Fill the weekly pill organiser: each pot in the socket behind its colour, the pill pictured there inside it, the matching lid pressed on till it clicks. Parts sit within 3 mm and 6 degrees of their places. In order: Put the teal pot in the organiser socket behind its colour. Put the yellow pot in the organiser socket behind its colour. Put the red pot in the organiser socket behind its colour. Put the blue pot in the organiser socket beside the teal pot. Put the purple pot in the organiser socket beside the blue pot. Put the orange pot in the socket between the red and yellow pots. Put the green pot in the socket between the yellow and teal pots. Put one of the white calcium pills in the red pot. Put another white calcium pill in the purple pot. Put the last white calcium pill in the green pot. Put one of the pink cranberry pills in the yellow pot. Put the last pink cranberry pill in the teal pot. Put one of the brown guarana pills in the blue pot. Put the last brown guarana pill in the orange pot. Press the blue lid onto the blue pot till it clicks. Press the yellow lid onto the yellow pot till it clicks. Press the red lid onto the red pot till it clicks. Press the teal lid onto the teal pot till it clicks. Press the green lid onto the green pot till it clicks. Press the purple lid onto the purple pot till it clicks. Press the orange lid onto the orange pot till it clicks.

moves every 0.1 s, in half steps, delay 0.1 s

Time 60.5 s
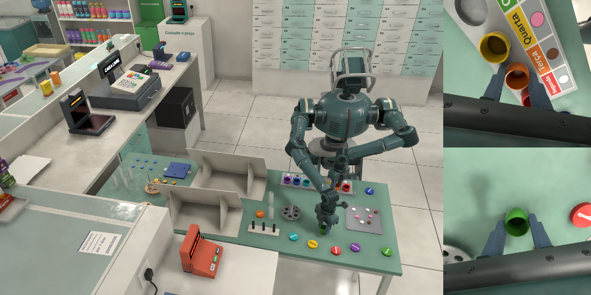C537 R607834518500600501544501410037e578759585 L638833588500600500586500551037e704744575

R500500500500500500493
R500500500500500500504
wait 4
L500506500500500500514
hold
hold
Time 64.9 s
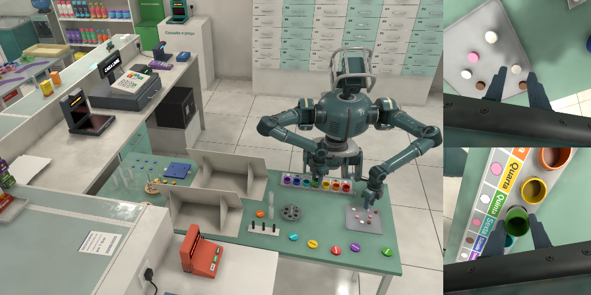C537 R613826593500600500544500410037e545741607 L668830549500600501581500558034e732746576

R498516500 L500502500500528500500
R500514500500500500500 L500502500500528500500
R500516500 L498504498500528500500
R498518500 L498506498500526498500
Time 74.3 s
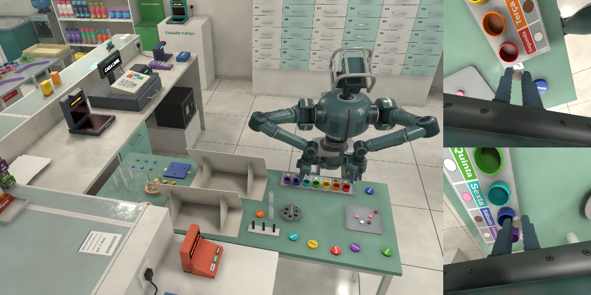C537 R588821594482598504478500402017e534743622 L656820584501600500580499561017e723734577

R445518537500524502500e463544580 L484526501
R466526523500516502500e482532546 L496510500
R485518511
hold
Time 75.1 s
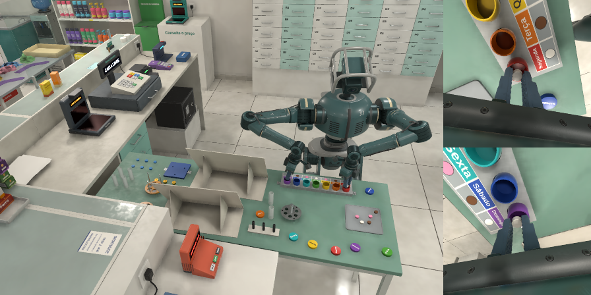C537 R576826603483598508459500409017e525753640 L651826585500600500580500561017e717738575

R496510498 L500510502
R496508498 L500508502
R498502500500502500503 L500504502500500500503
hold
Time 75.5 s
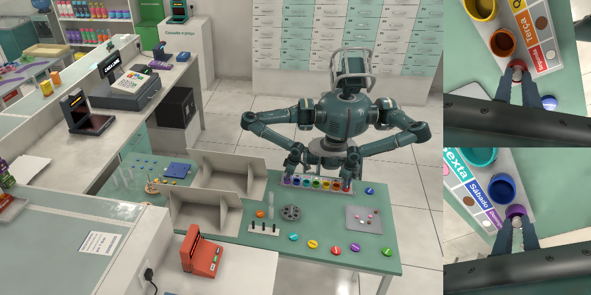C537 R575827603483598508459500409017e525754641 L651828585500600500580500561017e717738575

R500500500500500500515 L500500500500500500516
hold
hold
hold
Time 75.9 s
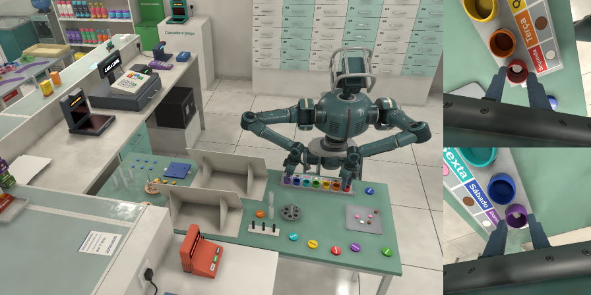C537 R575827603483598508459500409035e525754641 L651828585500600500580500561034e717739575

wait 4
R500500502
hold
hold
hold
R500492500500500500506
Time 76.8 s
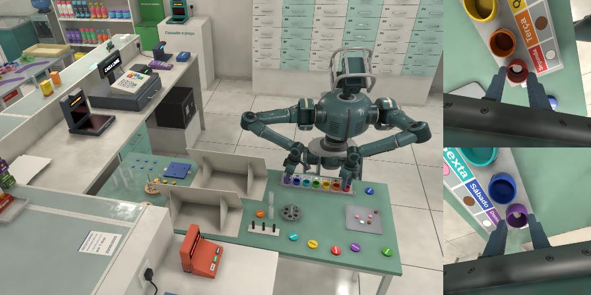C537 R575827603483598508459500409035e525754641 L651828585500600500580500561034e717739575

R502486498500498500500
R501490494497486494500
R501498488495472486500
R499502484494466482500
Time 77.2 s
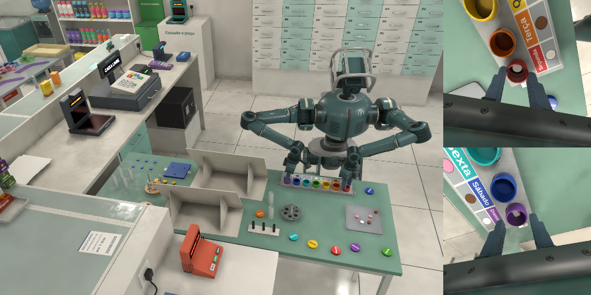C537 R575825602485599506465500406041e525754642 L651828585500600500580500561034e717739575

R499502484494466482500
R501502484496466482500
R501502486497468484500
R499506490499480490500
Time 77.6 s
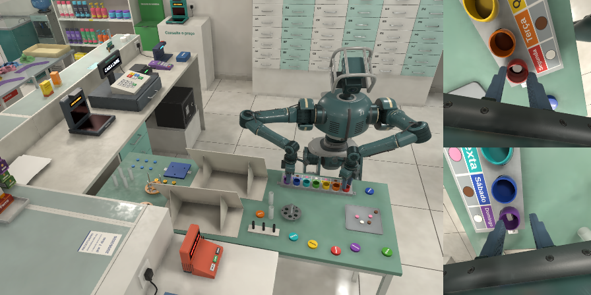C537 R575826599495600501487500401041e523756649 L651828585500600500580500561034e717739575

R500510498500492496500
R502514500
R500516502
R500520500
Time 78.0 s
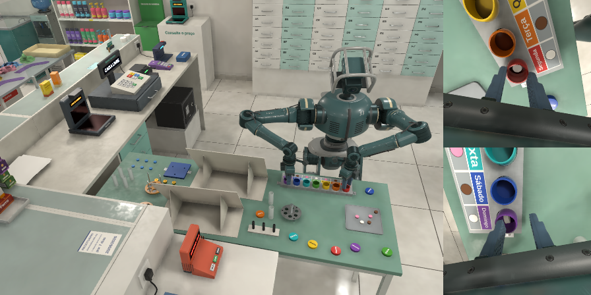C537 R575828598500600500497500400041e523757650 L651828585500600500580500561034e717739575

R500520500
R500516500
R500510498
R500504496
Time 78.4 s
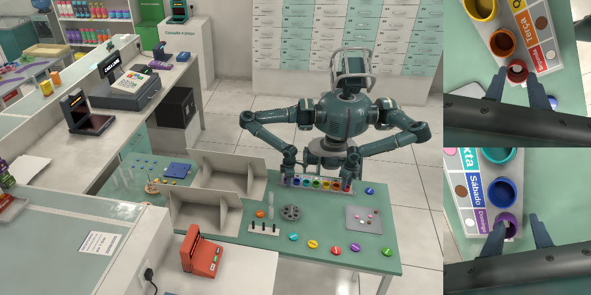C537 R575832598500600500496500400041e523758649 L651828585500600500580500561034e717739575

R499500492
R499498490
R499498488
R499500490
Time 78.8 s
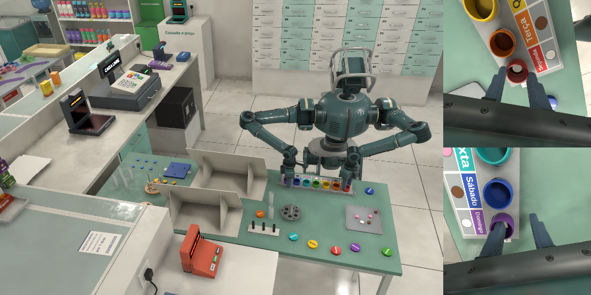C537 R575832597500600500496500400041e523757648 L651828585500600500580500561034e717739575

R499502492
R499502494
hold
R502502502
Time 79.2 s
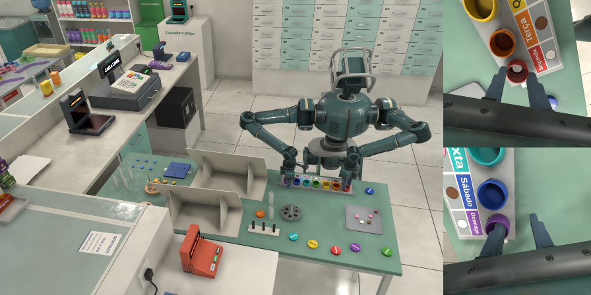C537 R575832595500600500496500400041e523757646 L651828585500600500580500561034e717739575

R507502505
hold
hold
R494502501
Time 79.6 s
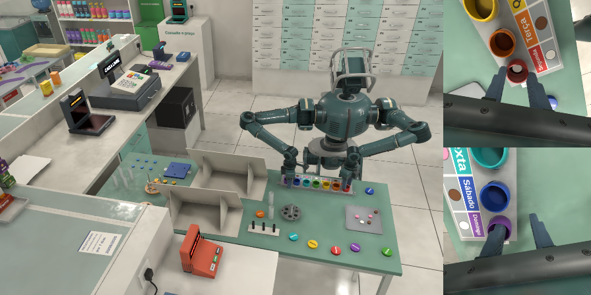C537 R576832595500600500497500400041e524757646 L651828585500600500580500561034e717739575

R488502501
hold
hold
R502500498
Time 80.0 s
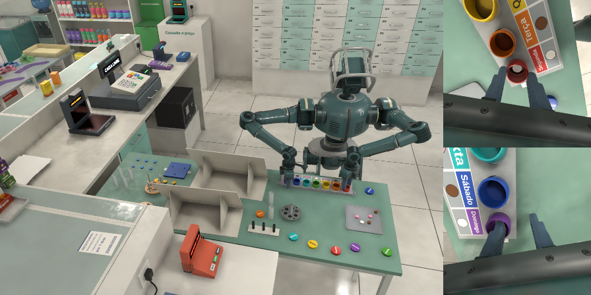C537 R574832596500600500496500400041e523757648 L651828585500600500580500561034e717739575

R506496497
R504480500
R503462506
R503458528
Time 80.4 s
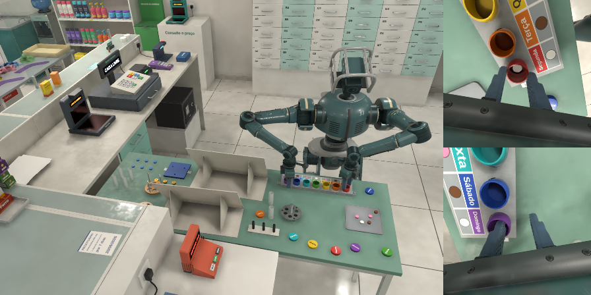C537 R575829595500600500496500400041e523757647 L651828585500600500580500561034e717739575

R502466550
R502480540
hold
hold
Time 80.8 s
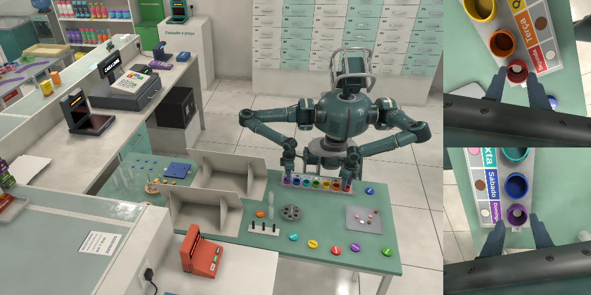C537 R575823603500600499496499400041e522758656 L651828585500600500580500561034e717739575

hold
R499504490500500500494
R496508478
R495516472
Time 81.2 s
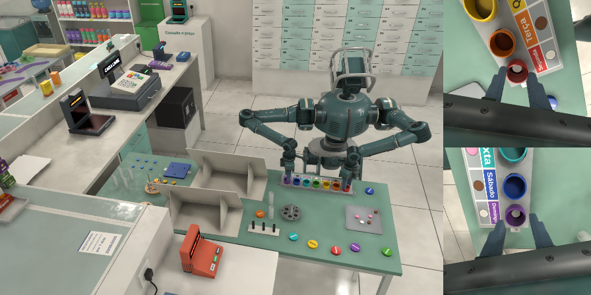C537 R575824601500600500496500400036e522758655 L651828585500600500580500561034e717739575

R496520474
R497520484
R500520496
R500524500
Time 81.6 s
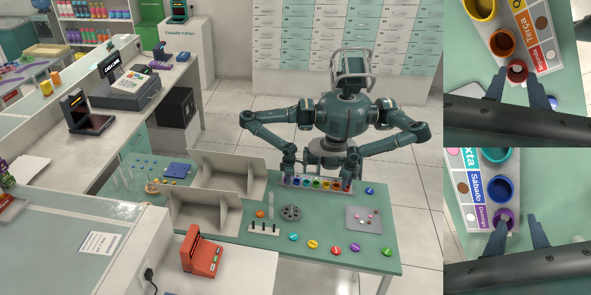C537 R574828597500600500496500400035e523757650 L651828585500600500580500561034e717739575

R500530500
R500526500
R500518500
R500508502
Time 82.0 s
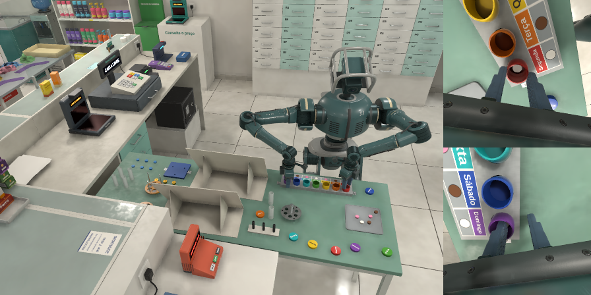C537 R574833597500600500496500400035e523758649 L651828585500600500580500561034e717739575

R502504502
hold
R504500500
R502496500
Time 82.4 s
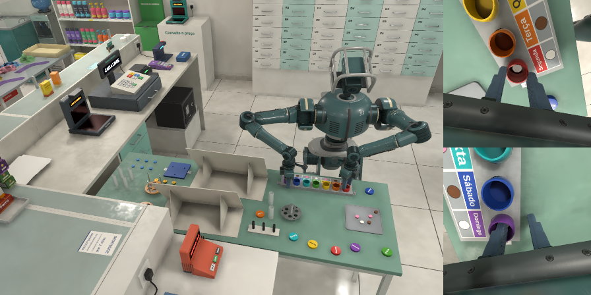C537 R574834597500600500496500400035e523758649 L651828585500600500580500561034e717739575

R502488500
R500470500
R500458502
R500462504
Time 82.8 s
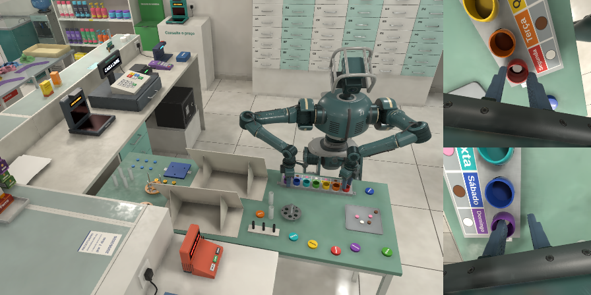C537 R575830597500600500496500400035e523758649 L651828585500600500580500561034e717739575

R501474508
R502482518
R502486524
R499492516
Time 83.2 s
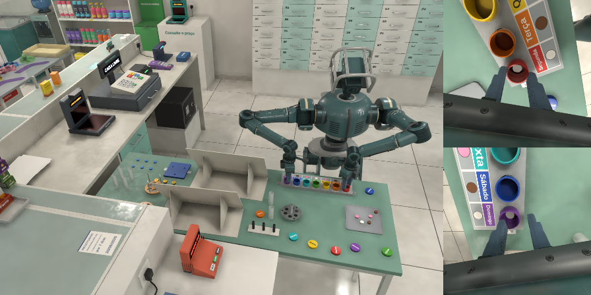C537 R575824600500600500496500400035e523758653 L651828585500600500580500561034e717739575

R501496506
hold
hold
R517494484500504500500 L508478499
R537488467502508500500 L518454498
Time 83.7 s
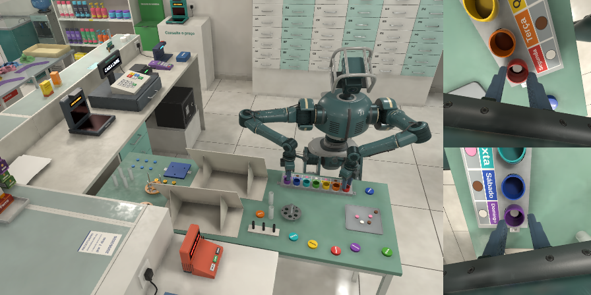C537 R575823601500600500496500400035e522758655 L651828585500600500580500561034e717739575

R557490447502512500500e521466396 L536440497
R570496435500516500500 L550438498
R574498431500518502500 L554442497e564464524
R576500431500516500500 L548452498
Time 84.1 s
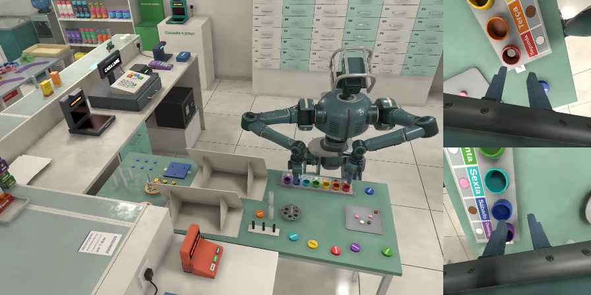C537 R586822591500600500488500401035e527752635 L657817584500600500579500561034e726732578

R576502431498516500500 L528472499500500500500
R576502431498518500500 L510490499
R576502429498518500500
R576500429498516500500
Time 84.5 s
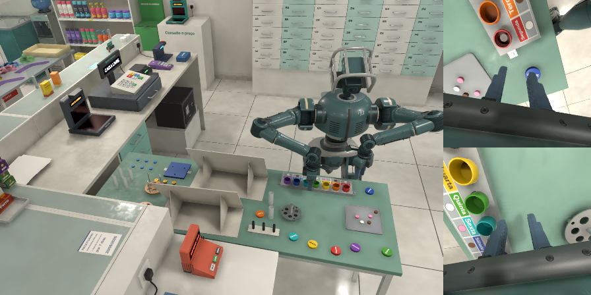C537 R603822577499600500475500403035e539749613 L664810584500600500580501561034e734728582

R578502429500516500500
R578502429500516500500e580500435
R576502429498516500500e583498442
R576502429498516500500
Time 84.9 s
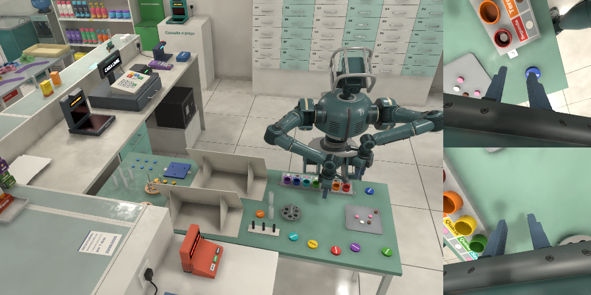C537 R620822562499600501464501407035e555749597 L664810584500600500580500561034e734728582

R576504429498516500500
R576506429498516500500
R576506429498516498500
R576508429498516498500
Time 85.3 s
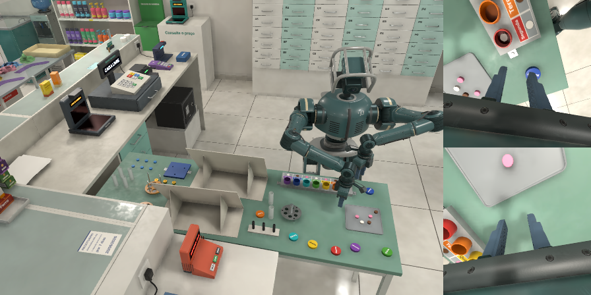C537 R634823549499600501454501411035e575751586 L664810584500600500579500561034e734728582

R572512431496516500500
R566518436496514500500
R550526451498512500500
R529532469498508500500
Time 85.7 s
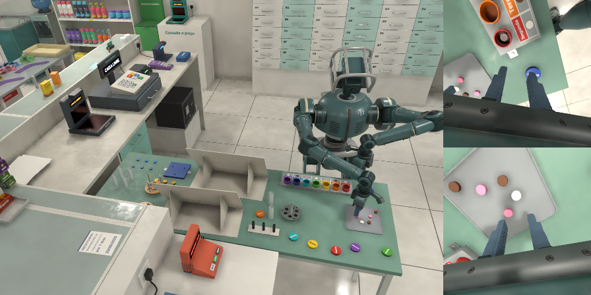C537 R652826534500600501443500418035e596756582 L664810584500600500579500561034e734728582

R511522485
R501508492
hold
hold
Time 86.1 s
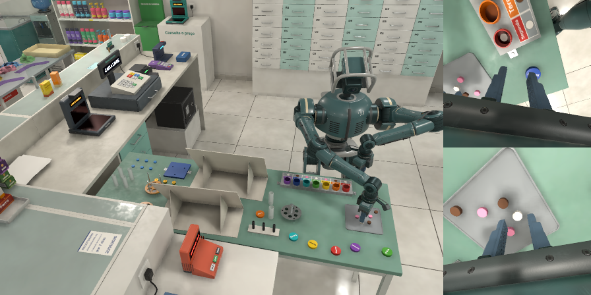C537 R656830530500600500440500420035e604760582 L664810584500600500580500561034e734728582

hold
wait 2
R498500498
hold
hold
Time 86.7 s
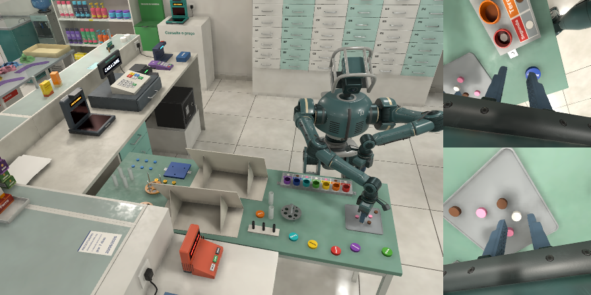C537 R656830529500600500440500420035e604760582 L664810584500600500580500561034e734728582

hold
R502510502
R502520504
R502524504
R500524502
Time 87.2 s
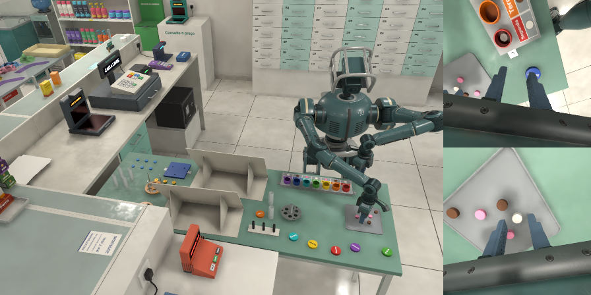C537 R656832530500600500440500420035e604762582 L664810584500600500579500561034e734728582

R500520500
R500514500
hold
hold
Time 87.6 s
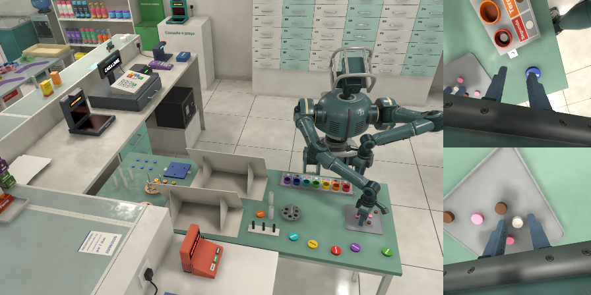C537 R656837530500600500440500420035e605764582 L664810584500600500579500561034e734728582

R500500500500500500480
hold
hold
hold
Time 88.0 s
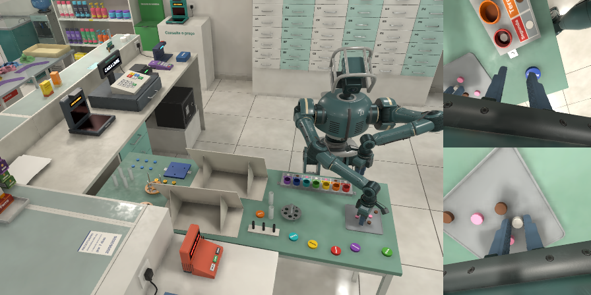C537 R656837530500600500440500420022e605764582 L664810584500600500579500561034e734728582

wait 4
R502500500
hold
hold
hold
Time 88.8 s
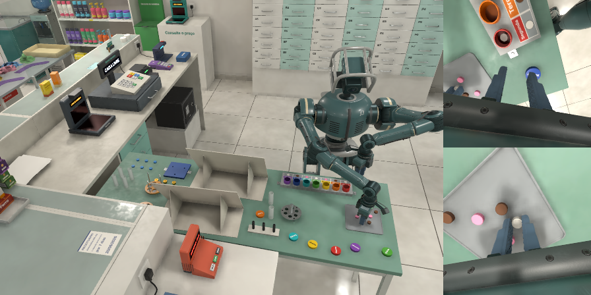C537 R657837530500600500440500420017e605764582 L664810584500600500580500561034e734728582

R498482502
R495464507
R482448526
R468446551
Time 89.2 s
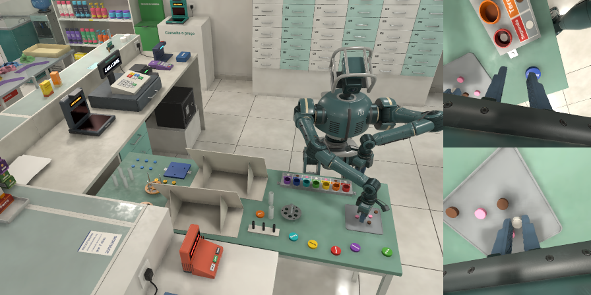C537 R656832531500600500440500420017e603762582 L664810584500600500580500561034e734728582

R454454570502502500500
R447470581e405456517
R444482587
R442488590
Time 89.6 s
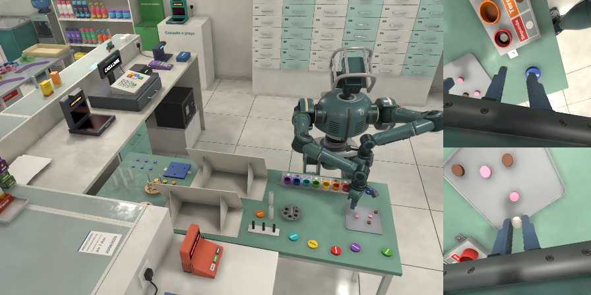C537 R646823545500600499439499420017e585752583 L664810584500600500580500561034e734728582

R442494592
R442498590
R442500592
R442500590504500500500 L500502496500502500500
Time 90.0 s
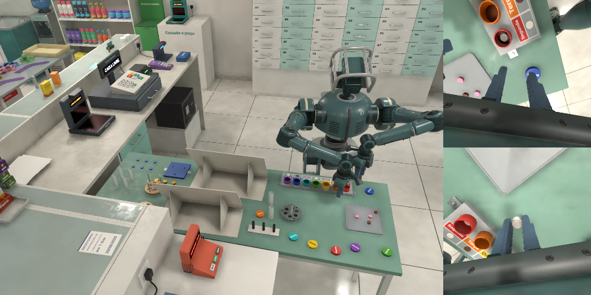C537 R634821564500600499440499420017e568747590 L664810584500600500580500561034e734728582

R442502590 L503508470500514500500
R442504590 L507518441500528498500
R444506587e440496550 L509524423500536498500
R449510581e444496549 L507526419500538500500
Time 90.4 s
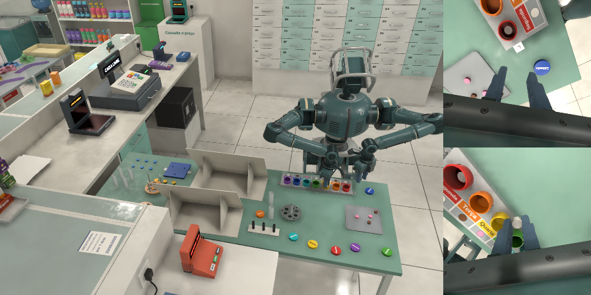C537 R622822583500600500440500420017e552746599 L665812576500600500587500549034e735731581

R461518560 L509526417500538500500
R475526538 L509526419500538500500
R489520517 L509528419498540500500
R497508506 L507530419498540500500
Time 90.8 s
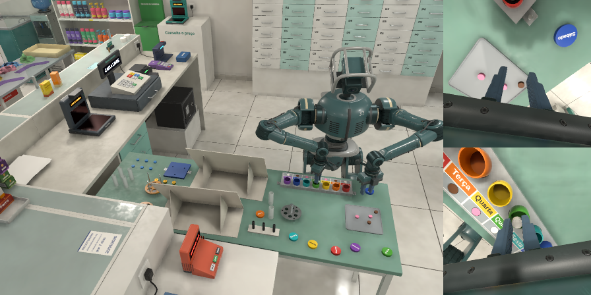C537 R614826594500600500440500420017e544747607 L666818558500600501597500523034e735739578

L507534421500540498500
L507538425500538498500e475530488
L507542443498532500500
L505542461498524500500
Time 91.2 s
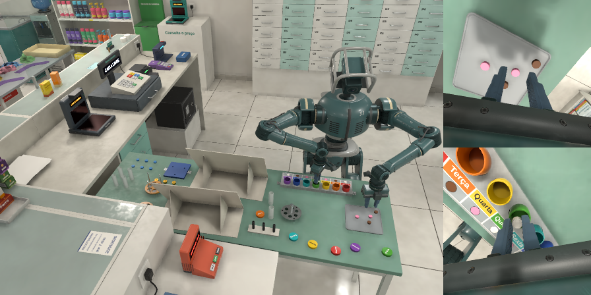C537 R614826594500600500439500420017e543748607 L667824544500600501600500498034e731747575

L500528482498514500500
L499510494
hold
L500500500500500500500
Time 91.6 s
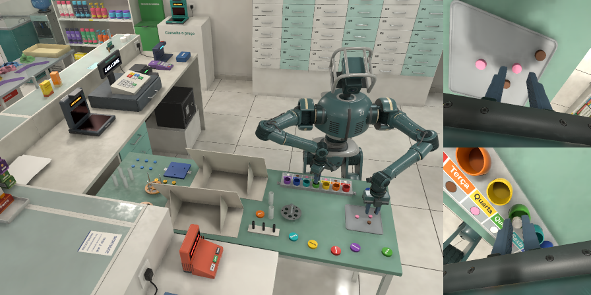C537 R614826594500600500439500420017e543748607 L668830539500600500599500487034e729751574

hold
hold
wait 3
L500498502
hold
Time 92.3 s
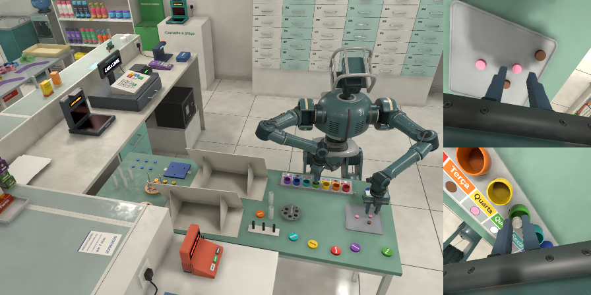C537 R614826594500600500439500420017e544748607 L668830539500600500599500487034e729751574

hold
hold
R498508496 L500510498
R493514495 L500522498
L500528498
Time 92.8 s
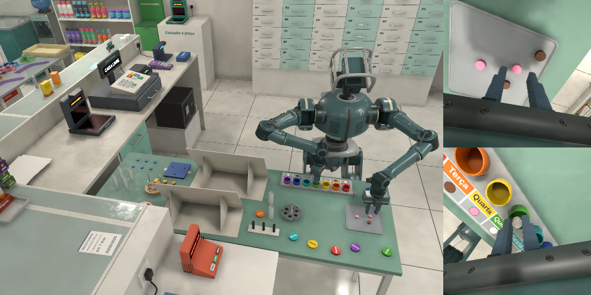C537 R614827593500600500440500420017e543748607 L668831539500600500599500487034e729751574

R498504500500500500503 L500526500
L500520500
L500514500
hold
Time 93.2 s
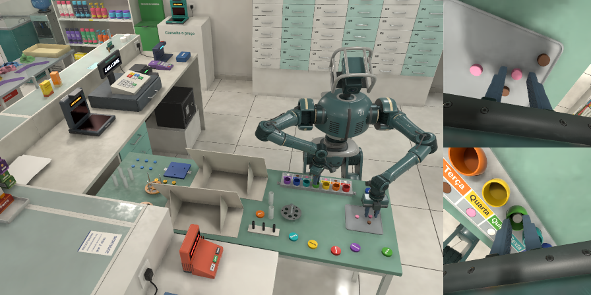C537 R613828593500600500439500420020e543749608 L668836538500600500599500487034e728754574

L500502500
R500500500500500500515 L500500500500500500481
hold
hold
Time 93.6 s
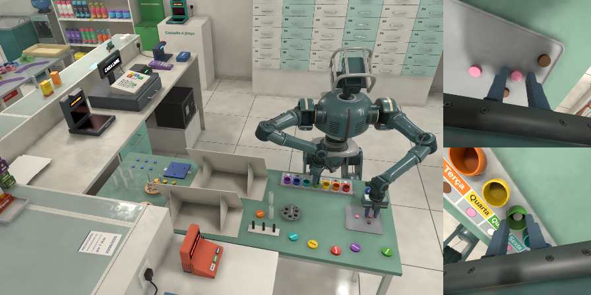C537 R613828593500600500439500420033e543749607 L668836538500600500599500487026e728754574

hold
hold
hold
R493494491 L500500500500500500497
R486490481
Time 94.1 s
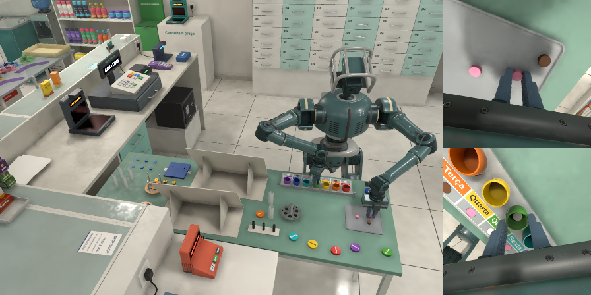C537 R613828593500600500439500420035e543749607 L668837538500600500599500487017e728754574

R484494477
R484502479
R489510487
R495516494
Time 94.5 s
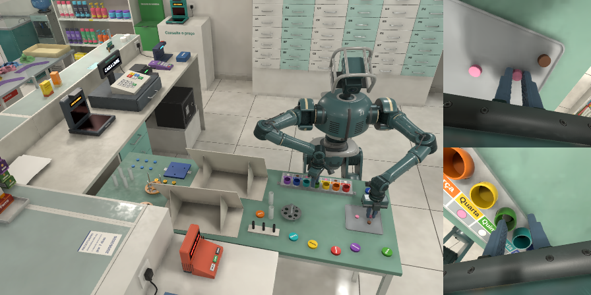C537 R610827589500600500439500420035e541749610 L668837538500600500599500487017e728754574

R500524498
R500530500
R500526502
R500518500
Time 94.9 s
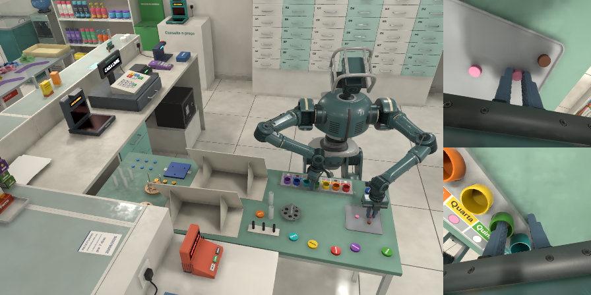C537 R610833588500600500439500420035e542751609 L668837538500600500599500487017e728754574

R502510500
R502504500
R504502498
R504502498
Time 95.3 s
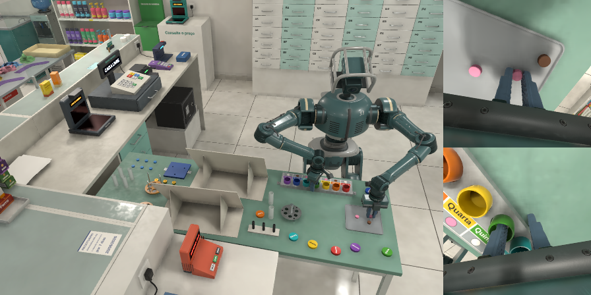C537 R610834588500600500439500420035e542752608 L668836538500600500599500487017e728754574

R502498498
R502488500
R500470500
R500458500e497474508
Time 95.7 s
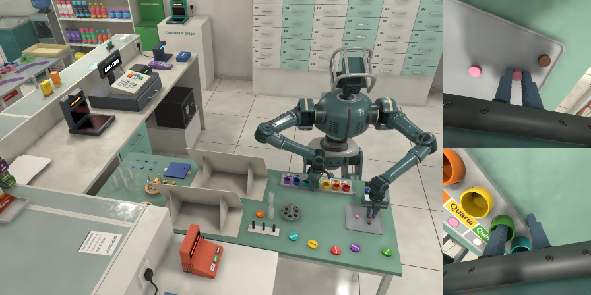C537 R610833588500600500439500420035e542752608 L668837538500600500599500487017e728754574

R502462504
R507474507
R511482513
R514486519
